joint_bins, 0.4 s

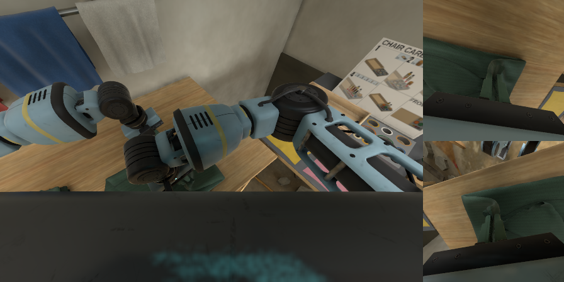R joints 102 -9 -97 104 77 -99 78, 295 87 908, 12 -17 -98, -58 79 -21, 6. L joints 93 53 -82 116 76 -78 -80, 452 203 907, 11 -17 -98, 58 -79 20, 8. Torso joints 451. Base. Head 0 57. Camera 156 1 1352, 54 0 -84, 0 -100 0

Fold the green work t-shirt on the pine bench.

128 129 128 128 128 128 127 11 128 127 128 127 128 128 128 12 128 106 158 128 128 128
